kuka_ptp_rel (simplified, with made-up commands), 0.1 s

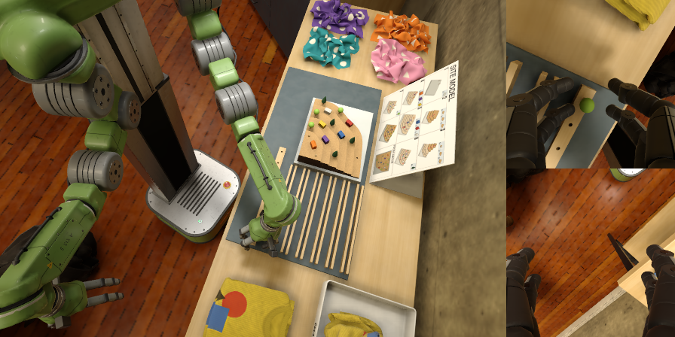R joints 62 -22 97 42 111 158 -9, 268 -550 221, 0 0 -100, 54 84 0, 126, tips 18 -74 147, 18 74 147, -18 74 147, -18 -74 147. L joints -33 30 40 15 48 -100 105, 514 -171 61, -13 -26 -96, -71 -64 28, 39, tips 19 27 146, 18 -28 147, -18 -28 147, -18 28 146. Torso joints 771. Base. Camera 608 -349 1028, -22 37 -90, 84 55 1

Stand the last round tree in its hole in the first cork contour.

L: PTP_REL {A1 0.01, A2 0.25, A3 -0.76, A4 0.01, A5 -0.26, A6 0.62, A7 -0.44}
L: GRIP(18.4)
L: SET_thumb({thumb_x 0.0, thumb_y -2.1, thumb_z 0.0})
L: SET_middle({middle_x 0.0, middle_y 1.1, middle_z 0.0})
